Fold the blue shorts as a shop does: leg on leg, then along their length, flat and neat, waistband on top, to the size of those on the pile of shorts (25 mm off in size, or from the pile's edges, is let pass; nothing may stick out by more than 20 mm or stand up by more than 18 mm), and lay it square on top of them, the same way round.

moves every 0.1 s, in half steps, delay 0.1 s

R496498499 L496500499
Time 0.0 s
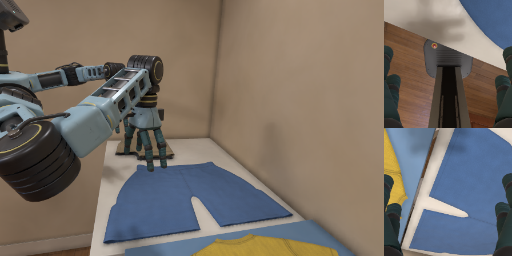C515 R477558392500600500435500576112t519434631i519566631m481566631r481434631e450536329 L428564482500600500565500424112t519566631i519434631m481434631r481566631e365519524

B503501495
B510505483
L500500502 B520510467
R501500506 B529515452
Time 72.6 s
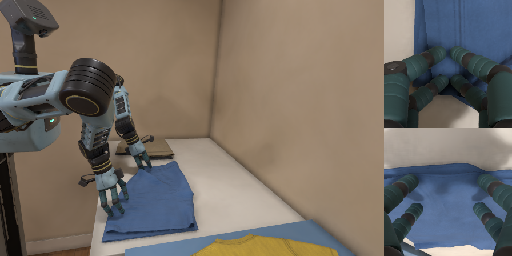C515 R450616422535594503491500600061t519461631i519539631m481538631r481462631e453513368 L457615499540591512530499405003t519509631i519490631m481493630r481511632e401529551

L498504514m500496502
L496502516m500495502r500496499
L496502516m500494502
Ri500499500 L496504516r500495499
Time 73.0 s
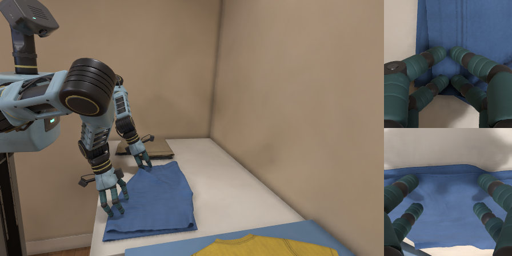C515 R450616422535594503491500600061t519462631i519539631m481538631r481462631e453513368 L456615501540591512530499404003t519509631i519490631m481493630r481511631e400529553

L496504514m500494502
L496504514r500495499
L496504516
L496504516m500495502r500495498e495494503
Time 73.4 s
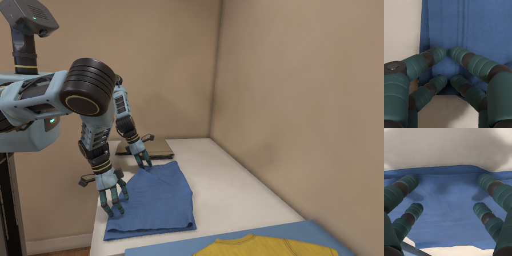C515 R450616422535594503491500600061t519462631i519539631m481538631r481462631e453513368 L456615503541591512530499405003t519509631i519490631m481491631r481510632e399529554

Rt499499501 L496504516r500495498
hold
Lm500495502r500495499
hold
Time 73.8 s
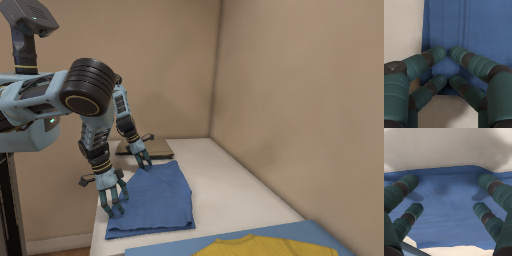C515 R450616422535594503491500600062t518461631i519539631m481538631r481462631e453513368 L456615505540591512530499405003t519509631i519490631m481491631r481509631e398528555

Lr500496499
hold
Rt501500499i500498500
Lm500496501
Lr500497499
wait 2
R498502500 L497502504
Lm500497501
Lr500498499
R498502500
hold
L497502504m500498500
Rt500500501 L497502508
L497502510
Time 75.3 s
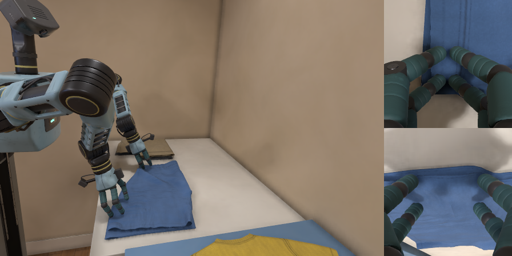C515 R450616422535594503491500600062t519461631i519539631m481538631r481462631e453513368 L456615505540591512530499405003t519509631i519490631m481490631r481509631e398528555

L496502512m500498501
Ri500498500 L496502512m500499501
L496502512r500499500
L496502512
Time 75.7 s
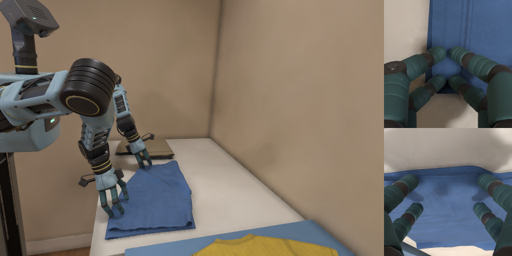C515 R450616422535594503491500600062t518461631i519539631m481538631r481462631e453513368 L455615506540591512530499405003t519509631i519490631m481490631r481509631e397528555

L496502512m500499501
L499502510m500499501
Lr500497499
Rt500500499i500497500
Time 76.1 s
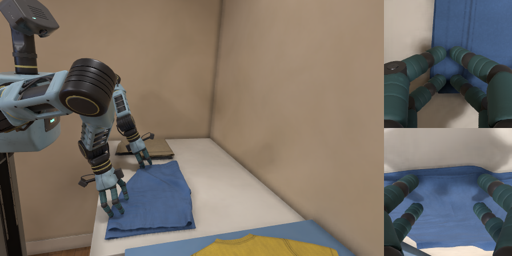C515 R450616422535594503491500600061t518461632i519539631m481538631r481462631e453513369 L455615508541591512530499405003t519509631i519490631m481490631r481511631e395528556

Lr500496499
Lm500499500
L497502504m500500499r500496499
R500500500499500504500 L497496504m500500499
R500496500499498506500t500501500m500499500r500501500 L497488504t500502500i500499500m500498500r500497499
R500490500499498510500t500505500i500494500m500495500r500505500 L498478502t500514500i500487500m500486500r500510499
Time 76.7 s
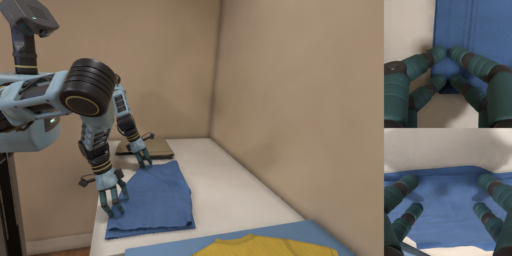C515 R450616422534594503491500600061t518461631i519539631m481538631r481462631e453513368 L455615508540591512530499405003t519509631i519490631m481490631r481510631e395528557

R500486500498498512500i500495500 L498470500t500522500i500478500m500477500r500525499
R502482500498496514500t500505500i500495500m500495500r500505500 L498466500500498502500m500480500r500523500
R504478501498496514500t500508499i500488498m500488498r500512498 L498466500499498506500i500487500r500515500
R506474501498496514500t500521495i500469491m500469491r500531491 L498464500499498510500t500504500m500495500
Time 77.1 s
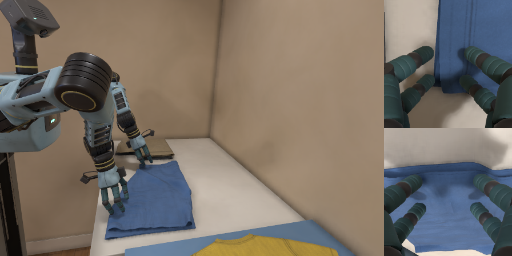C515 R450614422528596503489500599052t518466631i519534631m481534631r481466631e451510366 L455610508540591512530500405038t519528631i519474631m481473631r481526631e394525557

R508470501498494514500t500529490i500458482m500458482r500542482 L498462498496496512500
R508468499498490512500t500494502i500508502m500508502r500492502 L496462497496496514500
R511464495499488510500i500522506m500522506r500478506 L494462497496494514500
R515460492499490508500 L492464497496496514500
